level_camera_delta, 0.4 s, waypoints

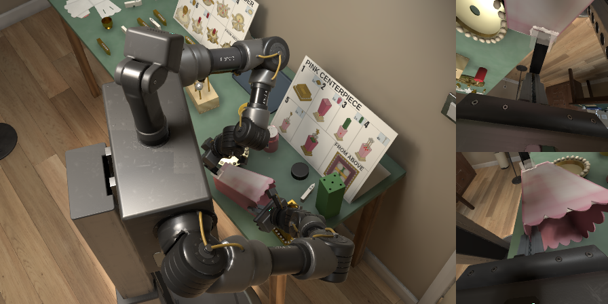R -10 1519 825, -62 57 54, 65 0 76, 2. L -169 1442 973, -53 81 25, -48 -4 -88, 3. Base. Camera 1565, -5 82 57, 100 6 0

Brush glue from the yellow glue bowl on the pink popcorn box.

R500500500500500500499 L529495469498487501497
